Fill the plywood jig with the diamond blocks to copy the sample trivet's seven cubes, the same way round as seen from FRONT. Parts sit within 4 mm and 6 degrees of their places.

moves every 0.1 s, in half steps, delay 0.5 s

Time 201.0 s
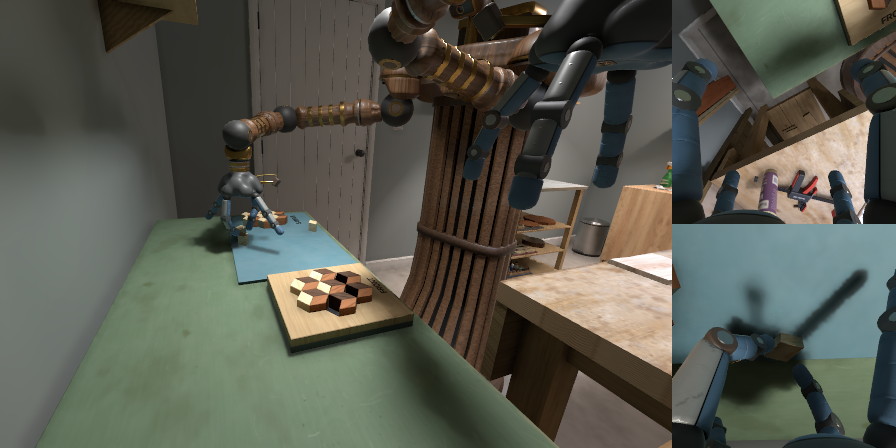C517 R426576482500600500458500409039t500471678i644500659m500529679r356500659e445490584 L560507332500600500440500580195t500610679i610500679m500390679r390500679e527452429

R502498501
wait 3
Rt500505500i502500498m500495500r498500498
Rt500509500
Rt500504500m500495500
Rt500504500m500495500
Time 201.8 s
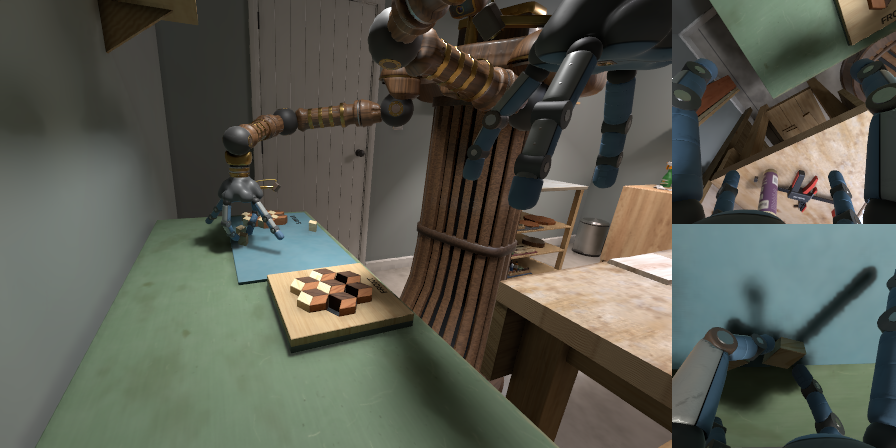C517 R426579483500600500457500409039t500471678i644500659m500529679r356500659e445492584 L560507332500600500440500580195t500610679i610500679m500390679r390500679e527452429

Rt500501500m500497500
Rt500505498i501500499m500494497r499500499
Rt500509495i498500502m500487492r502500502
Rt500512493i494500505m500483490r506500505
R503492500i492500506r508500507
R503480500i492500506r509500506e498484493
R503464500i494500504r507500505
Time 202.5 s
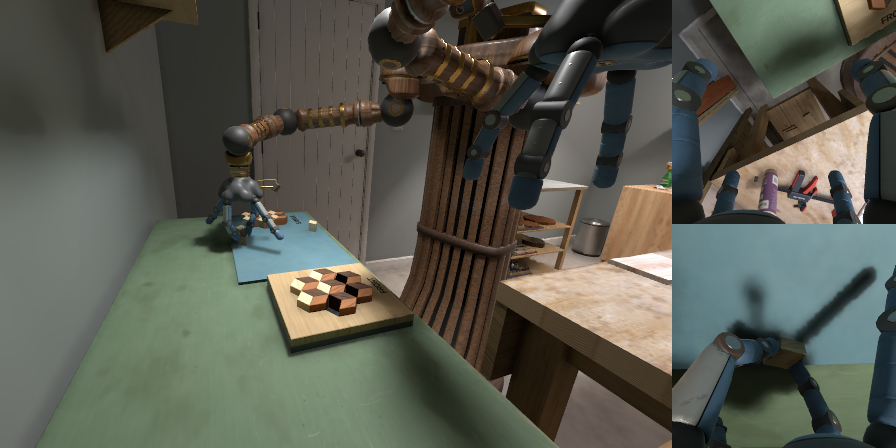C517 R426579482500600500457500409027t500478679i643500660m500524680r357500660e445492584 L560507332500600500440500580195t500610679i610500679m500390679r390500679e527452429

R502452501i498500501r507500505
R508454496r508500505
R515460484i502500498r504500503
R528468466500502500500
R545478446500504500500e493492445
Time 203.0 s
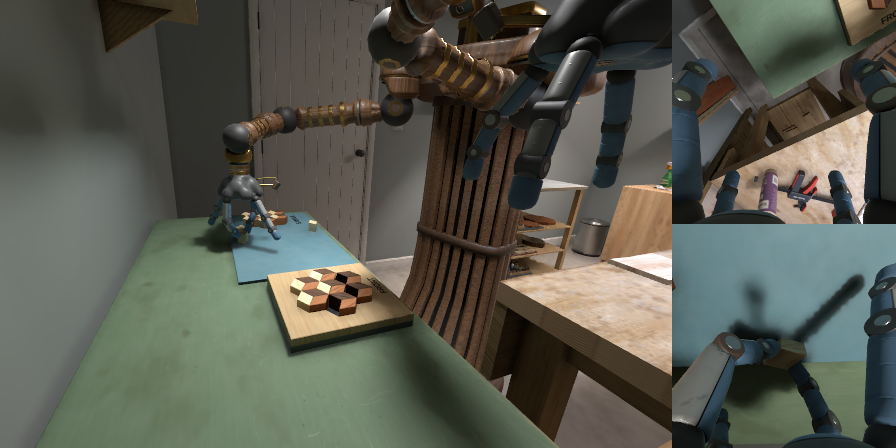C517 R426576482500600500457500409023t500479678i631500670m500522678r368500668e445490584 L560507332500600500440500580195t500610679i610500679m500390679r390500679e527452429

R556486432500506500500r498500499e494494428
R561490425e496502425
R561494425500504500500e499506424
R561498425500506500500e502506424
R561498425500506500500e505506419
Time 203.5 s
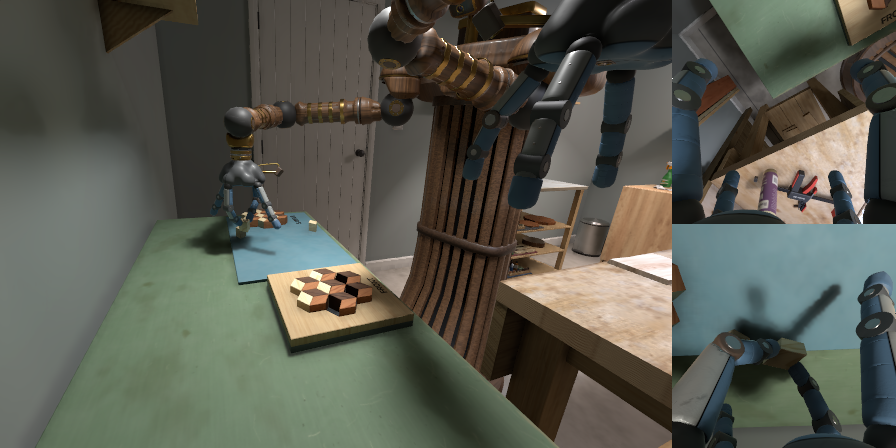C517 R430566477500600500456500410023t500479678i623500675m500522678r373500672e444485582 L560507332500600500440500580195t500610679i610500679m500390679r390500679e527452429

R561498425500504500500e509506422
R559498427497504500500e511508421
R559498427497504500500e515510419
R562498427500504500500e519508417
R561498425500506500500e522502417
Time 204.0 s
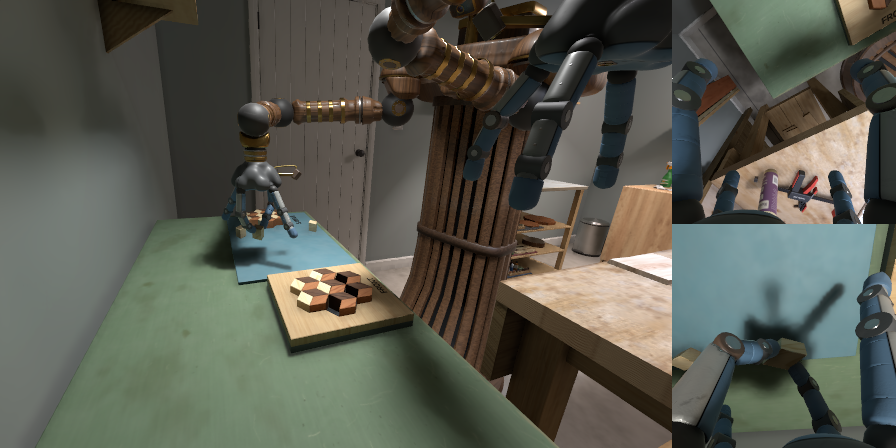C517 R446564456500600500452500413023t500479678i623500675m500522678r371500671e443484562 L560507332500600500440500580195t500610679i610500679m500390679r390500679e527452429

R559498427e525504419
R559498427497504500500e529504422
R561498428497506500500
R560498430499506502500
R559498427499504502500
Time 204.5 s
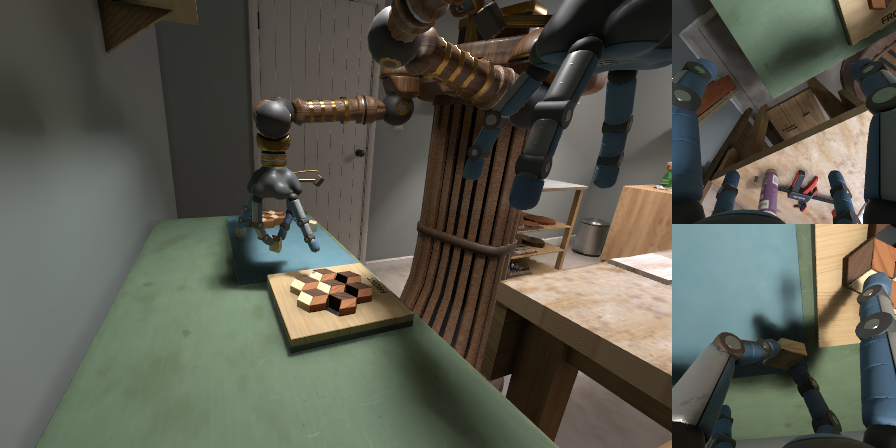C517 R463564435500600501448501415023t500479678i623500675m500522678r371500671e447485540 L560507332500600500440500580195t500610679i610500679m500390679r390500679e526451429

R559498427498504499500e547502417
R558498429498506499500e550498420
R558496429497506500500e552504427
R559500431497504500500e555506429
R551508438499504502500e557508433
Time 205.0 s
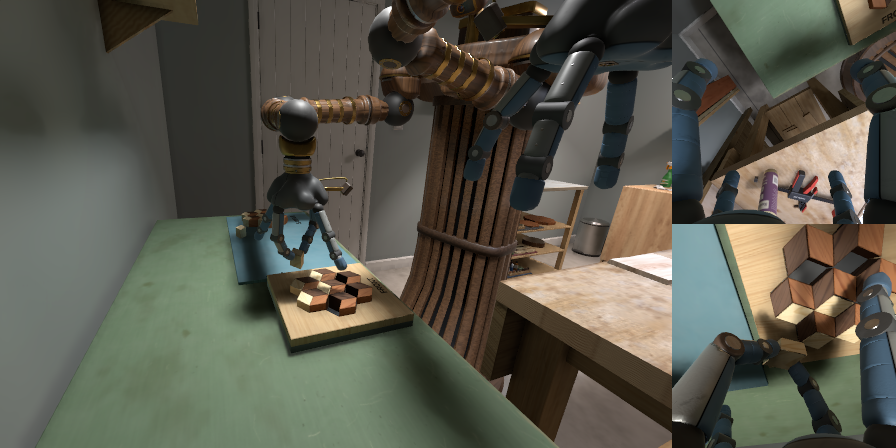C517 R479564414500600501443500418023t500479678i623500675m500522678r371500671e455486518 L560507332500600500440500580195t500610679i610500679m500390679r390500679e527452429

R540512453e548510449
R527514470497502500500
R512510487
Rt500512494i506500496m500485492
hold
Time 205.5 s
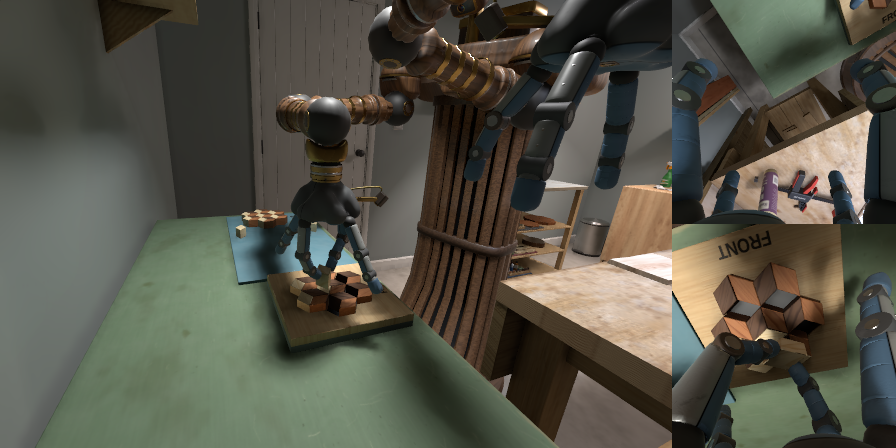C517 R496565393501600501439501421023t500479678i623500675m500522678r371500671e469486496 L560507331500600500440500580195t500610679i610500679m500390679r390500679e527451429

R502498504
hold
hold
hold
R498498506
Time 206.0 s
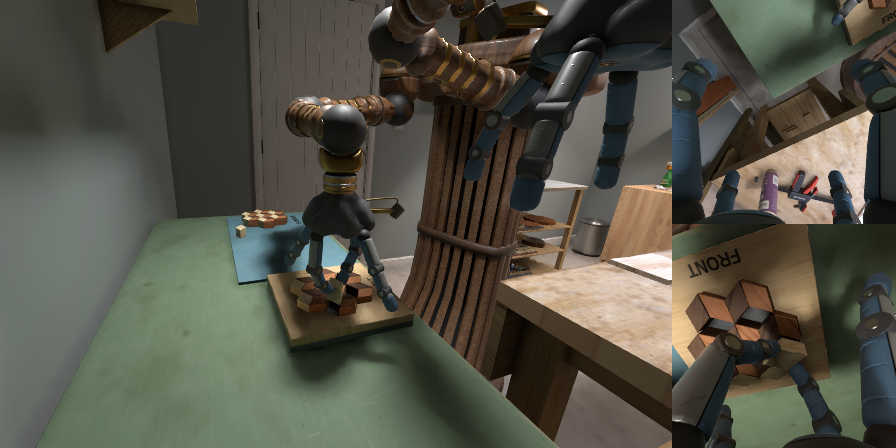C517 R500568387500600500438500422023t500479678i623500675m500522678r371500671e477488489 L560507331500600500440500580195t500610679i610500679m500390679r390500679e526452429

hold
hold
hold
hold
R499502502
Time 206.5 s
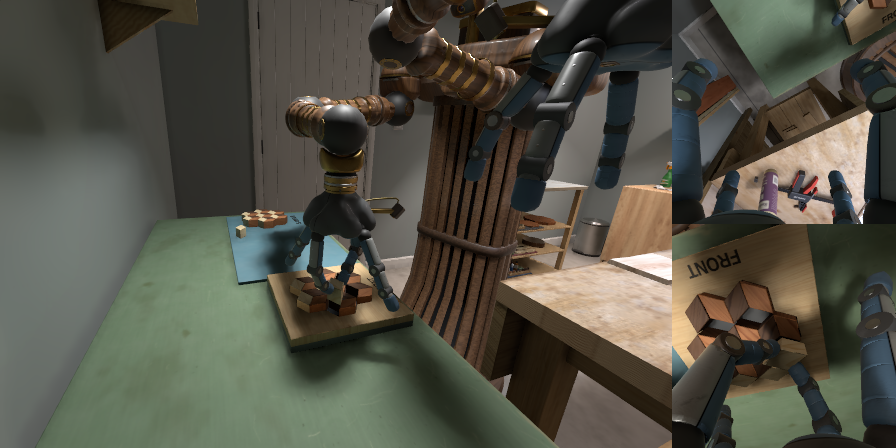C517 R501568387500600500438500421023t500479678i624500674m500522678r371500671e477488489 L560507331500600500440500580195t500610679i610500679m500390679r390500679e527452429

R497508500
R499510502501498498500
R500508503
R500508503
R501508506
R501508506
R501508506
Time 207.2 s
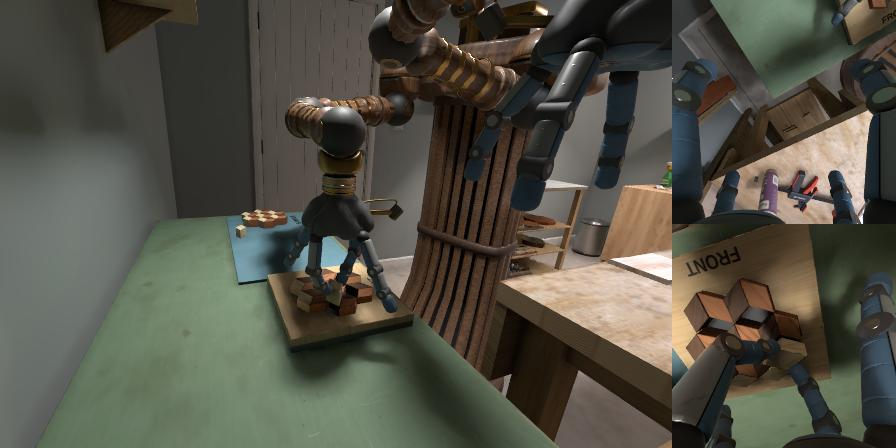C517 R500569387500600500438500421023t500479678i624500674m500522678r371500671e477489489 L560507331500600500440500580195t500610679i610500679m500390679r390500679e527452429

R501508506
R502508504
R500506503
R500504503
Rt500506497i503500498m500492496
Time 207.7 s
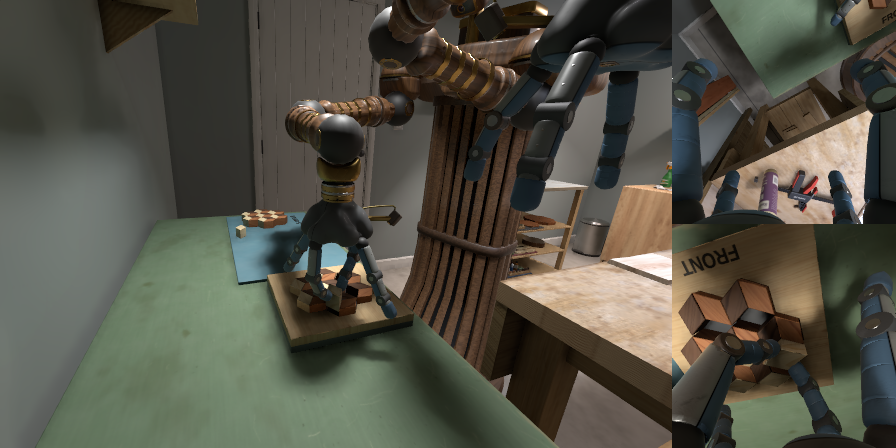C517 R500572387501600501439501421023t500479678i624500674m500522678r371500671e477491489 L560507331500600500440500580195t500610679i610500679m500390679r390500679e527452429

Rt500501500i501500500m500499500
Rt500499500m500501500
Rt500498500m500501500
Rt500498499m500501499
Rt500498499i499500501m500502499
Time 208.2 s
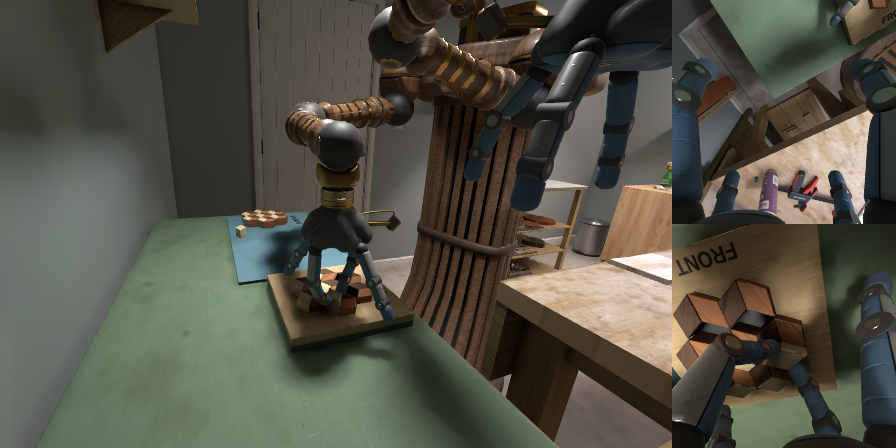C517 R500574388501600501439501421023t500479678i624500674m500522678r371500671e477492489 L560507331500600500440500580195t500610679i610500679m500390679r390500679e527452429

Rt500497500i503500498r497500498
Rt500497501i512500492m500502501r491500493
Ri513500491m500502501r488500491
Rt500498501i511500493
Ri512500491
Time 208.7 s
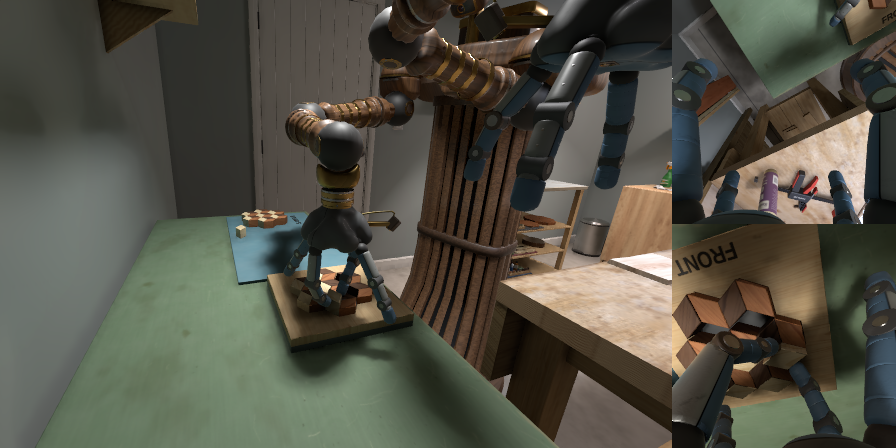C517 R500574388501600501439501421028t500477678i624500674m500525678r371500671e477492489 L560507331500600500440500580195t500610679i610500679m500390679r390500679e527452429

Rt500499500i510500492r495500496
Ri509500492r495500495
R497492508t500498500m500502500r495500496
R491480518i503500497r495500496
R477472538500502500500i503500497e470486530
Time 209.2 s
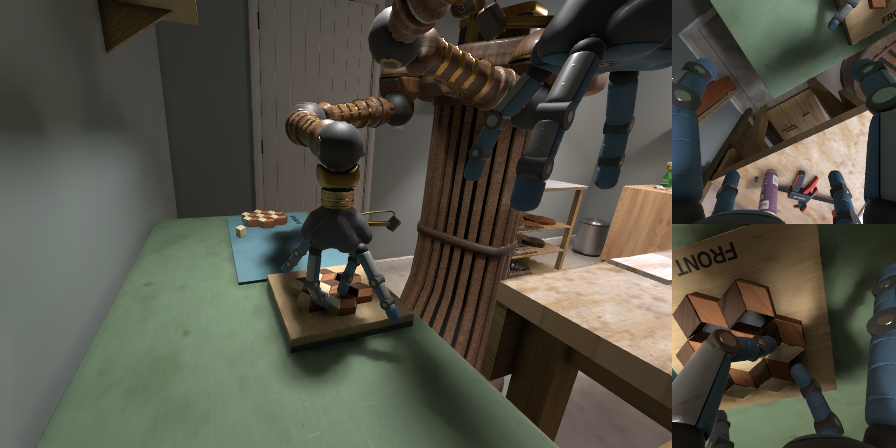C517 R500574388501600501439501421034t500473679i635500667m500527679r362500664e477492489 L560507331500600500440500580195t500610679i610500679m500390679r390500679e527452429

R457476560500504500500i503500497r497500497e453488550
R447484575i503500497r499500499e444496568
R443492583500502500500i503500497e444498575
R442496584500504500500i503500497e448500576
R442498584501504498500e454504575
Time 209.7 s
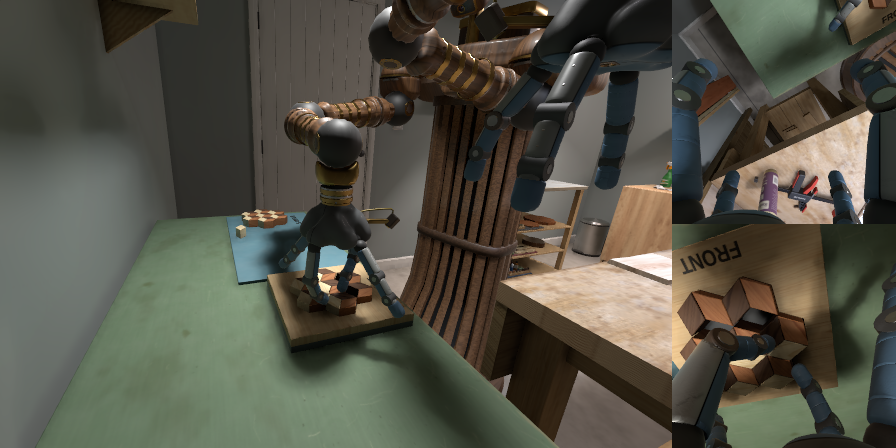C517 R499572389501600501439501421038t500471679i642500661m500529679r357500660e475491491 L560507331500600500440500580195t500610679i610500679m500390679r390500679e527452429

R442498584i503500497e459506574
R442498584503504500500i503500497e464502575
R442500584i503500497e467498578
R441500583500502500500e470502580
R442498581500504500500e475504581
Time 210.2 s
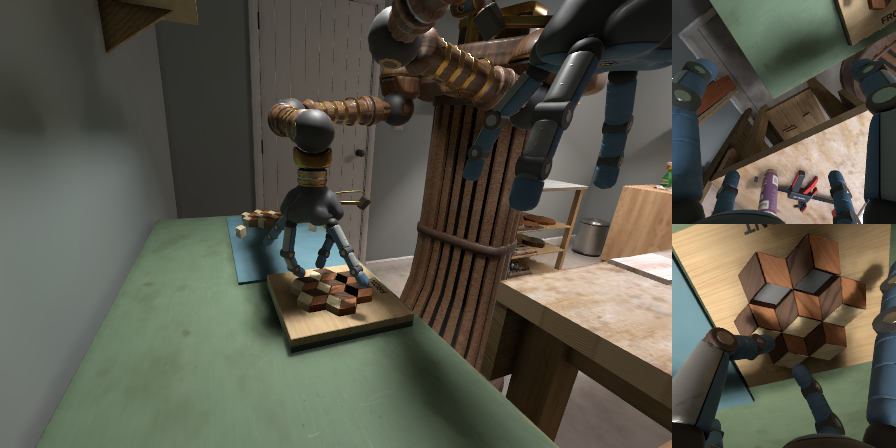C517 R485569409500600499436499423039t500471679i640500663m500529679r354500657e460489510 L560507332500600500440500580195t500610679i610500679m500390679r390500679e527451429

R443498583e480504577
R443500583503504500500i506500495e483498577
R443500583e487500575
R443498583e490500577
R443498583500504500500i505500496e493498580
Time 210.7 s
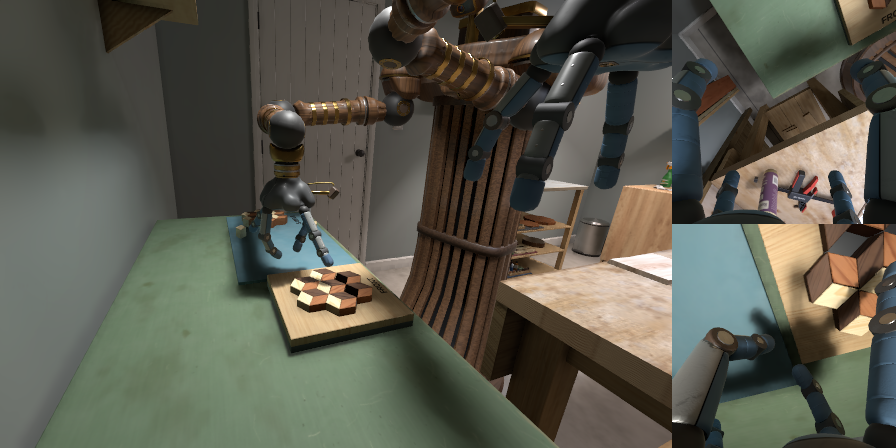C517 R468569432500600499434500424039t500471679i637500665m500529679r354500657e449488534 L560507332500600500440500580195t500610679i610500679m500390679r390500679e527452429

R442498581i505500496e497500575
R443498580502504501500i505500496e500498567
R445500581i504500496e503500567
R445498581500504500500e505498571
R443498583e507496568
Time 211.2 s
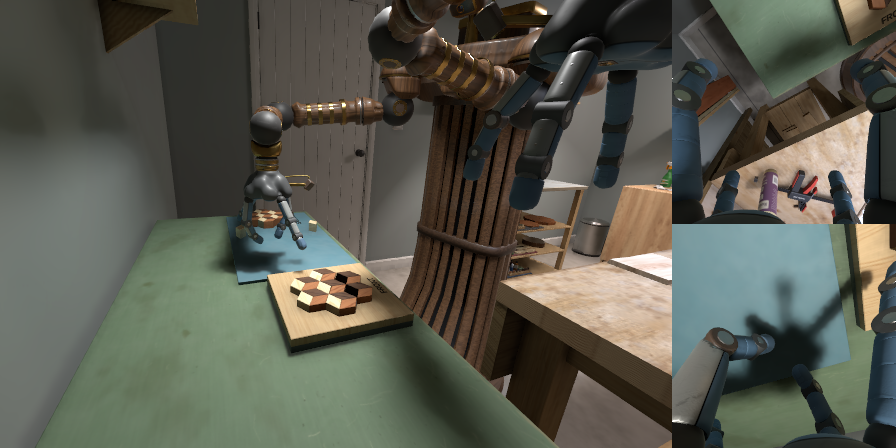C517 R452569454500600500432500426039t500471679i639500663m500529679r354500657e444488559 L560507332500600500440500580195t500610679i610500679m500390679r390500679e527451429

R443500583502504501500e509496562
R447504578e511502553
R453510570e511506546
R461514556500502500500e509506534
R475514536e505510516
